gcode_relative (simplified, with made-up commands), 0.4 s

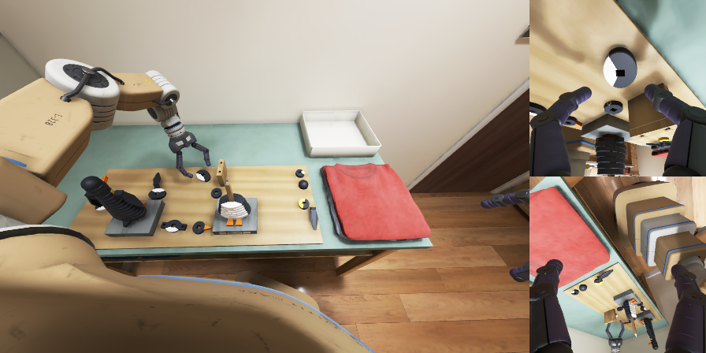R 333 -318 1065, -10 26 -96, -97 18 15, 126, tips 0 -74 146, 0 74 147. L 420 416 839, -16 -36 -92, 92 -38 -1, 63, tips 0 40 146, 0 -39 146. Base. Head 20 52. Camera 93 26 1359, 58 21 -79, 34 -94 0

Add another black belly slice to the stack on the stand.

T2 G91 G1 X1.7 Y0.0 Z-0.6 A0.0 B0.0 C0.2 S63.1
